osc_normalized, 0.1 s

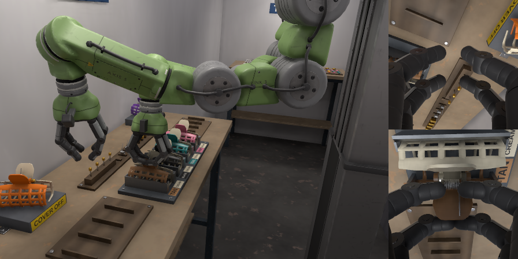R 436 172 932, 0 13 -99, -100 0 0, 11, tips 18 -14 131, 18 12 131, -18 7 128, -18 -6 127. L 529 317 1021, 1 -18 -98, 93 35 -6, 15, tips 19 15 146, 18 -16 147, -18 -16 147, -18 16 147. Base. Camera 127 899 1333, 23 -91 -35, -96 -26 4

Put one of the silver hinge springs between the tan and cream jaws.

[0.002, 0.000, -0.005, 0.000, 0.000, 0.000, 1.00, 0.000, 0.000, 0.000, 0.000, 0.000, 0.000, 0.000, 0.000, 0.000, 0.000, 0.000, 0.000, 0.000, 0.000, 0.000, 0.000, 0.000, 0.000, 0.76, 0.000, 0.000, 0.000, 0.000, 0.000, 0.000, 0.000, 0.000, 0.000, 0.000, 0.000, 0.000, 0.000, 0.000, 0.000]
